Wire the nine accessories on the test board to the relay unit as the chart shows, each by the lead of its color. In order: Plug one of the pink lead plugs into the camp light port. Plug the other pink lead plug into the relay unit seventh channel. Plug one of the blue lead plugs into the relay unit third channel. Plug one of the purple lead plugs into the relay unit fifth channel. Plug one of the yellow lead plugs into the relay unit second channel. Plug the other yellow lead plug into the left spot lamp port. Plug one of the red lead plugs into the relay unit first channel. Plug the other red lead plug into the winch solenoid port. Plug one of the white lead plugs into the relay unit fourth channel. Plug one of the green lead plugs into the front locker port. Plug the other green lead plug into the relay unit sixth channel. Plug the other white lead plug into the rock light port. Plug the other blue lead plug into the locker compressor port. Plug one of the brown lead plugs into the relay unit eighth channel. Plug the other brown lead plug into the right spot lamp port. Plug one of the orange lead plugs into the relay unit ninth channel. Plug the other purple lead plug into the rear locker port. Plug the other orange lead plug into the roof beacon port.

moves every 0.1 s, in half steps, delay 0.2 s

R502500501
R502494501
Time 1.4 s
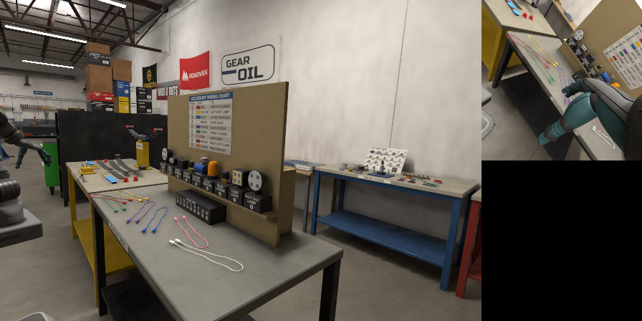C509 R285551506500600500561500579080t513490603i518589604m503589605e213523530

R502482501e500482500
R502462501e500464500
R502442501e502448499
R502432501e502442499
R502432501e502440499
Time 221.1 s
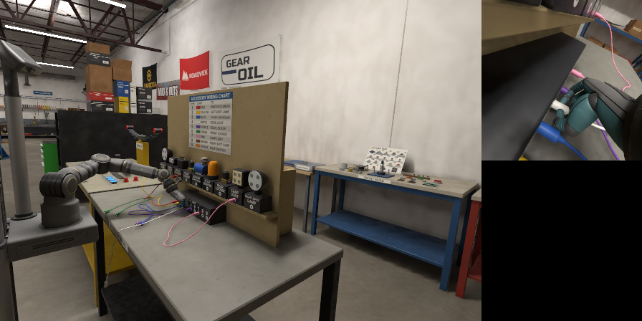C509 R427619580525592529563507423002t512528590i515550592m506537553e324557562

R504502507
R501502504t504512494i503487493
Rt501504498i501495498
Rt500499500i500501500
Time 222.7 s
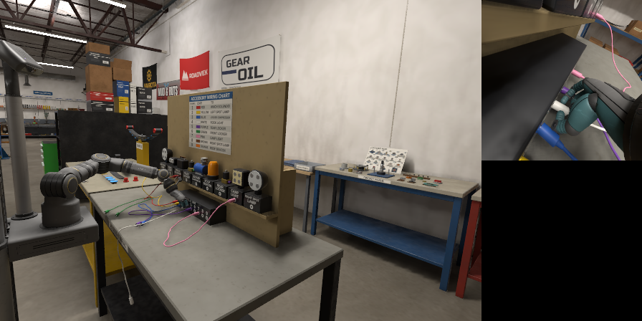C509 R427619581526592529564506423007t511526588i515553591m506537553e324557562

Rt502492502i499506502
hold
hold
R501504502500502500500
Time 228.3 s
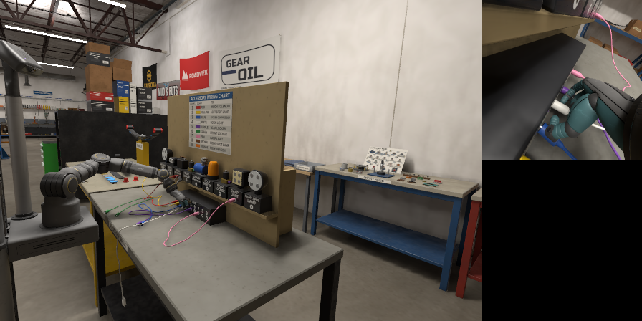C509 R427618581526592529563507423019t515514590i514554592m506537553e324557562

hold
hold
hold
Ri499501501
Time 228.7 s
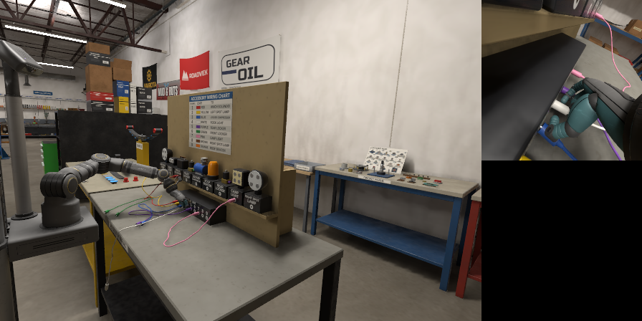C509 R427618581526592529564507423019t515514590i515554591m506537553e324557562

hold
hold
hold
hold
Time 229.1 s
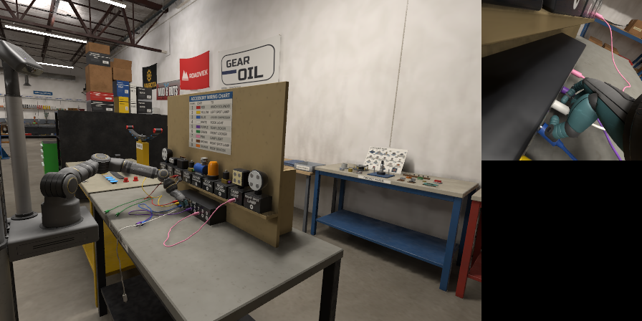C509 R427618581526592529564507423019t515514590i514554592m506537553e324557562

hold
hold
hold
hold
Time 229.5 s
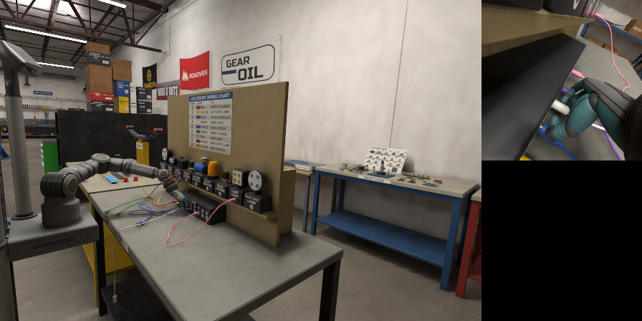C509 R427618581526592529563507423019t515514590i514555592m506537553e324557562

hold
Rt501499499
hold
Rt501498500
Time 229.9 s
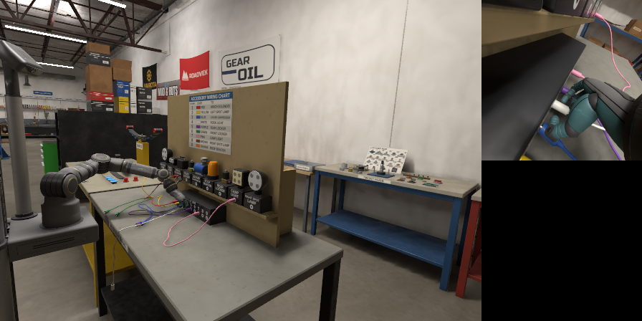C509 R427618581526592529563507423019t515514590i514555592m506537553e324557562

Rt501499499
hold
Rt500498500
Rt500499500
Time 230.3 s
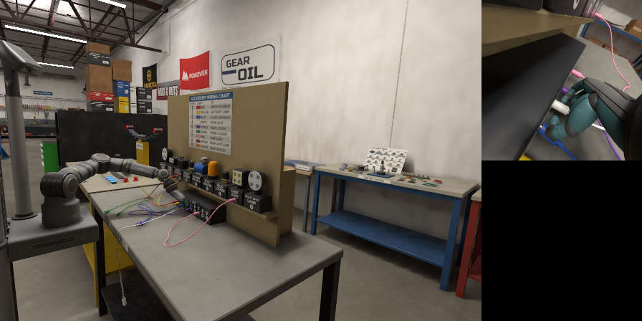C509 R427618581526592529564507423019t516514590i514555592m506537553e324557562

Rt500499499
Rt500499499
Rt500498500
Rt500499499i500501499
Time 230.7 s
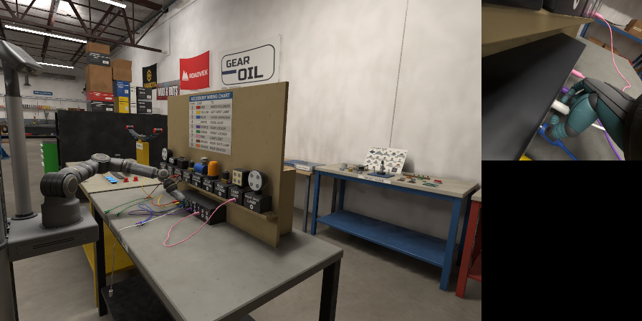C509 R427618581526592529564507423019t516514590i514555592m506537553e324557562

hold
hold
Rt500498500
hold
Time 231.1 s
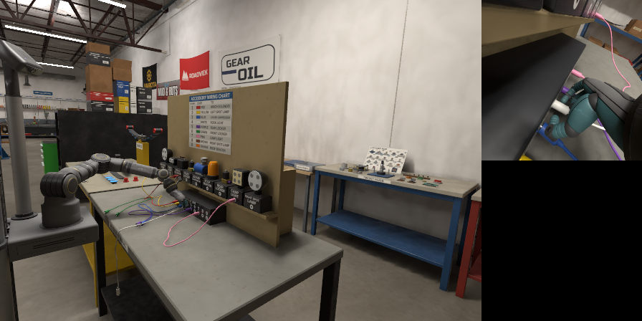C509 R427618581526592529564507423019t516514589i515555591m506537553e324557562

Rt499498500i499500501
hold
Rt499498500
Rt500499499
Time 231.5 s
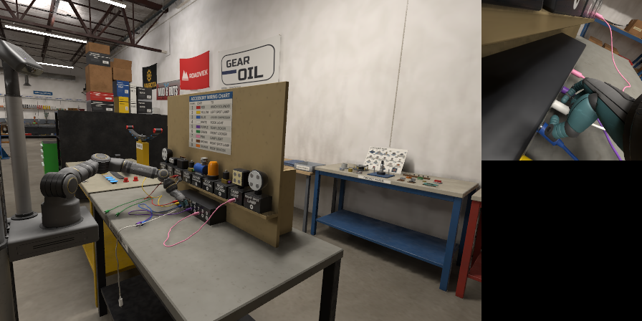C509 R427618581526592529563507423019t516514590i515555591m506537553e324557562

Rt500498500
Rt499498500
Rt500499499
hold
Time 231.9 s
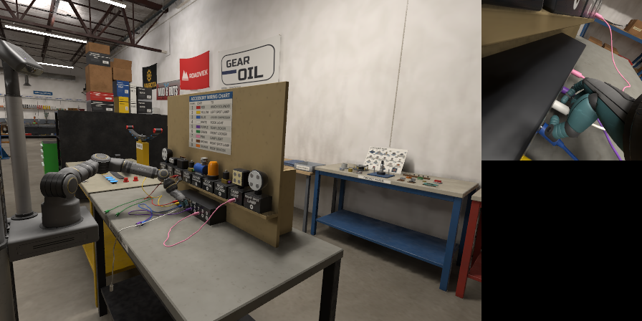C509 R427618581526592529563507423019t516514590i514555592m506537553e324557562

hold
hold
hold
Rt499498500
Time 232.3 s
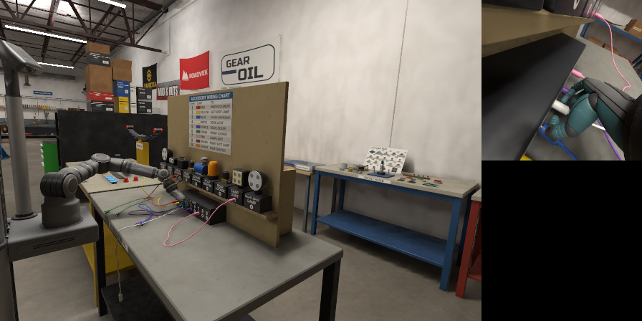C509 R427618581526592529563507423019t516514590i514555592m506537553e324557562

Rt499499499
hold
Rt499498500
Rt500499499i500501500
